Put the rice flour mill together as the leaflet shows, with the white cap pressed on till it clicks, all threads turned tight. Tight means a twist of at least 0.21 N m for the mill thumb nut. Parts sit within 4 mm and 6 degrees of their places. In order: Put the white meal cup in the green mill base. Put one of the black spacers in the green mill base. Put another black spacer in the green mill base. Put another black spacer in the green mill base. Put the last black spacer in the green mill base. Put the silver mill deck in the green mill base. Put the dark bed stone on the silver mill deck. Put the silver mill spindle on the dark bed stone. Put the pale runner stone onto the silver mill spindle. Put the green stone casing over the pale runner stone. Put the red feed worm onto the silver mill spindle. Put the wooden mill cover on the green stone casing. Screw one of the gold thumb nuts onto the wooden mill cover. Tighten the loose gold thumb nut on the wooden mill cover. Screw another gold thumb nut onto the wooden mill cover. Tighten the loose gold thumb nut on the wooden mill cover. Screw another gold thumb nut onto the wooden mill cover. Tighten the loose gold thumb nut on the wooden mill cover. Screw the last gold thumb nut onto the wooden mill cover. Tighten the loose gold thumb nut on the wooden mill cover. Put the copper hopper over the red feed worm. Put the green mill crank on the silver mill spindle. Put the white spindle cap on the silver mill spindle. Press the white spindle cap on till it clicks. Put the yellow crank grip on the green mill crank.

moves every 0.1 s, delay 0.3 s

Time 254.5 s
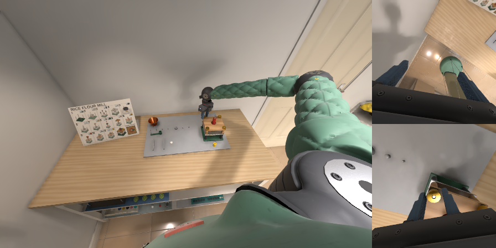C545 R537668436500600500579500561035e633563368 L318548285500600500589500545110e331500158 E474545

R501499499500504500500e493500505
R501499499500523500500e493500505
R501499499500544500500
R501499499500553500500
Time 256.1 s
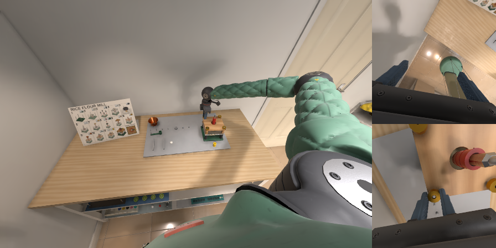C545 R537668436500600500491500400025e634564368 L318548285500600500589500545110e330500158 E474545

R500499499500556500500e494503504
R500499499500555500500
R500499499500555500500
R500499499500555500500e493502505
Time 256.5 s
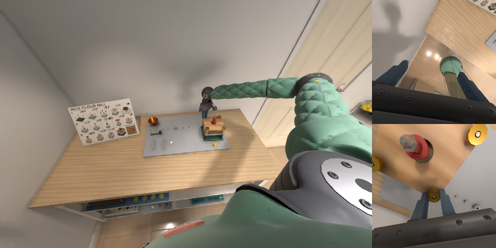C545 R537667436500600500420500440025e634565368 L318548285500600500589500545110e330500158 E474545

R500499499500555500500
R500499499500555500500
R500499499500555500500
R501499499500556500500e494502504
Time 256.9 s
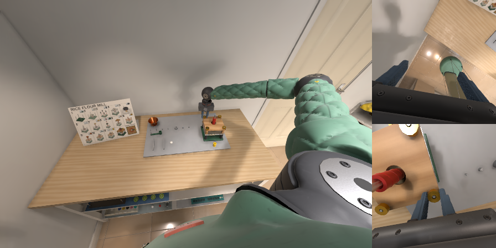C545 R537667436500600500402500519025e634565368 L318548285500600500589500545110e330500158 E474545

R501499499500555500500
R501499499500555500500
R501499499500552500500e494504504
R501499499500533500500
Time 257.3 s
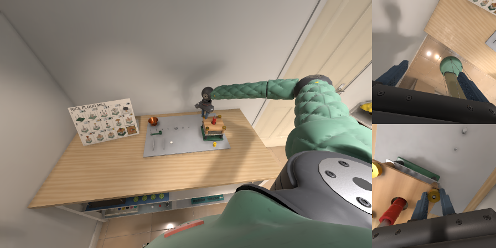C545 R537668436500600500448500585025e634566367 L318548285500600500589500545110e330500158 E474545

hold
R501499499500502500500
hold
hold
